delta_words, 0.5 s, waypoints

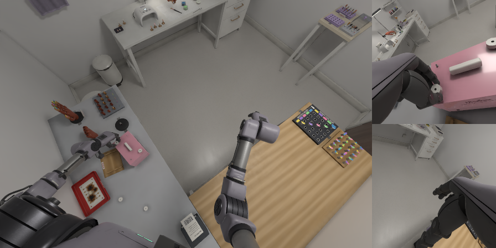R 337 737 279, 0 100 0, 38 0 93, 96, tips 15 -12 123, 26 105 124, 5 106 125, -16 106 122, -40 102 103. L -442 919 231, 5 100 -1, -46 1 -89, 15, tips 15 -30 125, 22 -61 126, 5 -59 125, -12 -43 55, -28 -40 51. Base. Camera 1052, 0 93 36, 100 0 0

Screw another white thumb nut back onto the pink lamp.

R right 0 L down 1 near 2 cw 46 close 15t501485496i499511496m500504498r500501500l500501501 B500500500
